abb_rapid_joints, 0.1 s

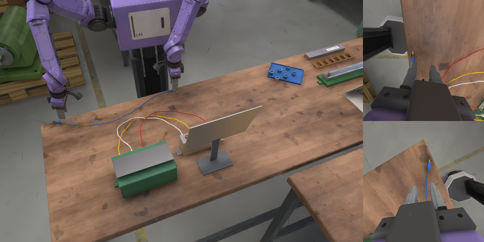R joints 160 42 -14 111 -45 -57 129, 414 -480 96, -3 -17 -99, -98 17 0, 34. L joints 148 0 35 128 -29 -33 159, 343 61 82, 1 -2 -100, 100 -8 1, 34. Torso joints 782. Base. Camera 1410 -174 1069, -63 16 -76, 25 97 -1
T_ROB_R: MoveAbsJ [159.7,42.0,-14.5,110.8,-45.2,-56.5,128.9], vmax, fine, tool0;
T_ROB_R: g_MoveTo 34.2;
T_ROB_L: MoveAbsJ [147.6,-0.5,35.1,128.1,-29.1,-32.8,158.5], vmax, fine, tool0;
T_ROB_L: g_MoveTo 34.2;
Set_torso [781.9];
Set_base [0.0,0.0,0.0];

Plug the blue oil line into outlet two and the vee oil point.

T_ROB_R: MoveAbsJ [159.1,42.9,-20.9,108.2,-43.3,-54.4,134.8], vmax, fine, tool0;
T_ROB_L: MoveAbsJ [150.7,-6.8,35.9,131.3,-21.8,-25.4,161.5], vmax, fine, tool0;
